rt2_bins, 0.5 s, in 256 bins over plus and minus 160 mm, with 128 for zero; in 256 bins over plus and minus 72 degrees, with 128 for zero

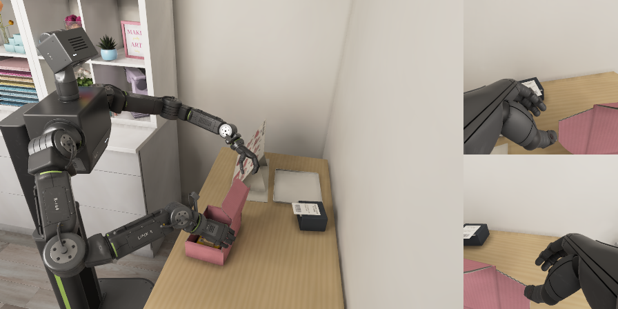R 568 -250 233, 27 55 -79, 90 -43 1, 32, tips 13 17 105, 17 62 105, 3 61 105, -10 62 102, -23 63 92. L 677 117 235, -6 -61 -79, -99 10 -1, 31, tips 13 -17 105, 17 -61 105, 3 -62 105, -11 -62 102, -23 -64 92. Base. Camera 542 -1030 979, 5 87 -50, 100 -4 3

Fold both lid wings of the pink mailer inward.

0 129 129 127 128 128 128 155 128 128 128 128 128 128 128 128 128 128 128 128 128 128 128 128 128 128 128 129 128 155 128 128 128 128 128 128 128 128 128 128 128 128 128 128 128 128 128 128
